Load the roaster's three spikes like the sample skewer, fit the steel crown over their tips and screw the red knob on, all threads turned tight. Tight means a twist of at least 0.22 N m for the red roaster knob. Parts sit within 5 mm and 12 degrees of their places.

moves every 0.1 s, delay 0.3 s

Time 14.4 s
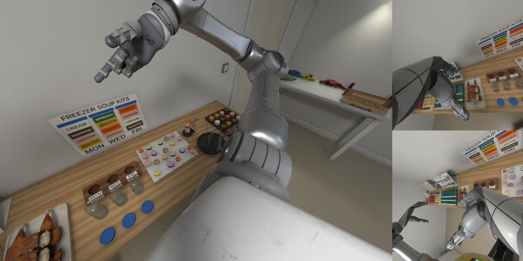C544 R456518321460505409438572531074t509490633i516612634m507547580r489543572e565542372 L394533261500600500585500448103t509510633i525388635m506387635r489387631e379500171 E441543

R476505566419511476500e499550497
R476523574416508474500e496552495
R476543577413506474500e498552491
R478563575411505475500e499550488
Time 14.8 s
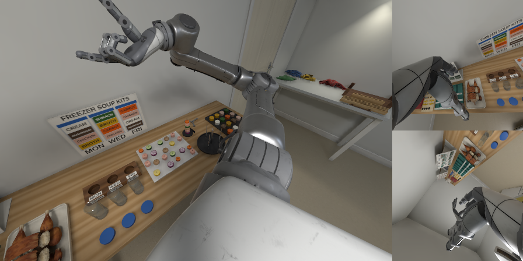C544 R444508343433438459459577451074t509490633i516612634m507547580r489543572e564560373 L394534261500600500585500448103t509510633i525388635m506387635r489387631e379501170 E441543

R480581570410504476500e500549485
R484596561409505478500e499547483
R488602548413508479500e497543482
R493600534422512480500e495537484
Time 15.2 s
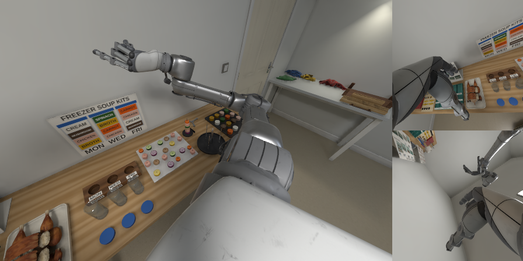C544 R434531379412468536467484407074t509490633i516612634m507547580r489543572e564580369 L394533261500600500585500448103t509510633i525388635m506387635r489387631e379500170 E441543

R498587522435515481500
R503570516448517483500
R506556510459517483500
R510546507467517483500e488511498
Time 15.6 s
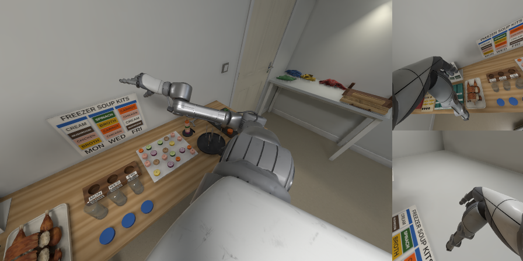C544 R429576399420547538444419482074t509490633i516612634m507547580r489543572e564597362 L394533261500600500585500448103t509510633i525388635m506387635r489387631e379500170 E441543

R513538504473516484500e488509499
R514534500476515484500e488507500
R515529498479514485500e488505501
R516525496481513486500e489504501
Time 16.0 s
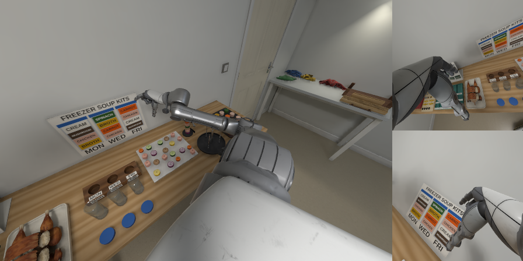C544 R433602403441579516431441541074t509490633i516612634m507547580r489543572e560605359 L394533261500600500585500448103t509510633i525388635m506387635r489387631e379500170 E441543

R516522494484512487500e490504501
R515518492486510488500e491503502
R513515492488509490500e491502502
R511511493491507491500e492501502
